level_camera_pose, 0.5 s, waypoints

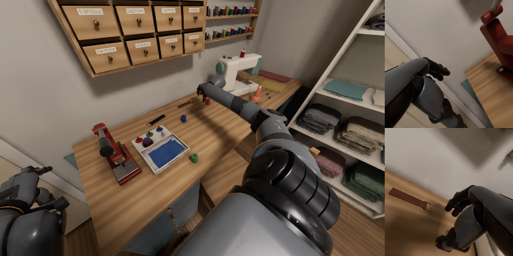R 65 455 802, -8 96 26, -36 -27 89, 54, tips 17 12 124, 27 82 125, 6 82 124, -16 82 121. L -433 399 160, -28 90 33, 59 43 -68, 96, tips 17 13 122, 29 -106 123, 6 -107 125, -18 -107 121. Base. Head -41 43. Camera 555, 0 69 73, 100 0 0
R516614451492596526464473589054t500500500i500500500m500500500r500500500 L392600290472590533559543432096t500500500i500500500m500500500r500500500 B500500500 E500500

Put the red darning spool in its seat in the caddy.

R530617466495595531487468594053i500499501
